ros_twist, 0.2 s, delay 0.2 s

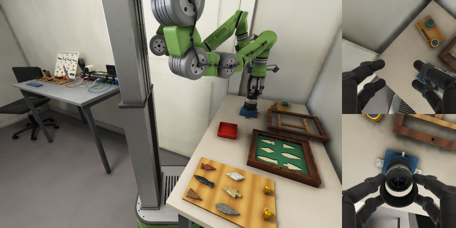R 496 103 134, 0 1 -100, -18 -98 -1, 40, tips 20 -28 145, 18 29 146, -18 28 146, -18 -29 146. L 499 264 249, 36 9 -93, 25 -97 0, 45, tips 18 31 147, 18 -31 146, -18 -31 146, -18 31 146. Base. Camera 78 -710 459, -5 87 -49, 100 3 -4

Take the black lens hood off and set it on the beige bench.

right_twist: {linear: {x: 0.000, y: 0.001, z: 0.016}, angular: {x: 0.00, y: 0.00, z: 0.00}}
right_gripper: {position: 0.026}
right_thumb: {thumb_x: 0.000, thumb_y: 0.000, thumb_z: 0.000}
right_index: {index_x: 0.000, index_y: 0.000, index_z: 0.000}
right_middle: {middle_x: 0.000, middle_y: 0.000, middle_z: 0.000}
right_ring: {ring_x: 0.000, ring_y: 0.000, ring_z: 0.000}
left_twist: {linear: {x: 0.002, y: 0.001, z: -0.001}, angular: {x: 0.00, y: 0.00, z: 0.00}}
left_gripper: {position: 0.046}
left_thumb: {thumb_x: 0.000, thumb_y: 0.000, thumb_z: 0.000}
left_index: {index_x: 0.000, index_y: 0.000, index_z: 0.000}
left_middle: {middle_x: 0.000, middle_y: 0.000, middle_z: 0.000}
left_ring: {ring_x: 0.000, ring_y: 0.000, ring_z: 0.000}
cmd_vel: {linear: {x: 0.000, y: 0.000}, angular: {z: 0.00}}
